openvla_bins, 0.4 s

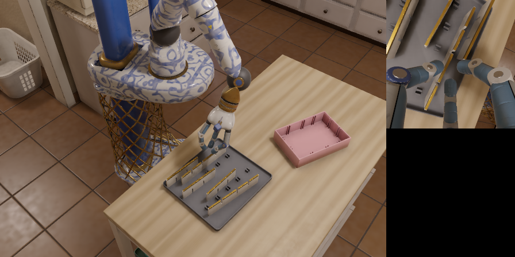R 56 60 1273, -32 83 45, -67 -54 51, 22, tips 0 -19 147, 16 9 147, -16 9 147. Base. Camera 1085, -2 -67 -74

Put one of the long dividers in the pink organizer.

126 135 142 128 128 128 39 128 128 128 128 128 128 128 128 128 128 128 128
